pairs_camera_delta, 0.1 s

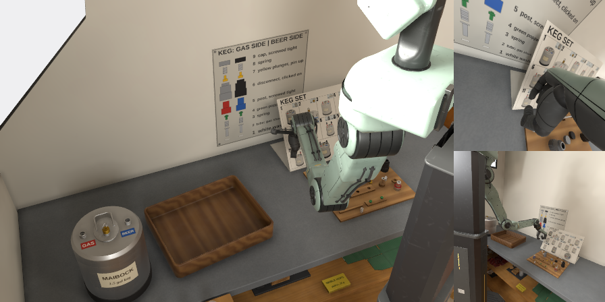R 261 4 1914, 0 78 63, 18 -62 76, 8, tips 22 37 129, 24 76 130, 8 52 90, -13 49 79. Base. Camera 2115, -3 -77 -64

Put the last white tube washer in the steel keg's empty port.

position x=+46 y=+20 z=+15 rotation rx=+0.7 ry=+2.8 rz=+0.5 grip=+1 thumb thumb_x=+0 thumb_y=+0 thumb_z=+0 index index_x=+0 index_y=+0 index_z=+0 middle middle_x=+0 middle_y=+0 middle_z=+0 ring ring_x=+0 ring_y=+0 ring_z=+0 | base forward=+0 left=+0 turn_left=+0.0
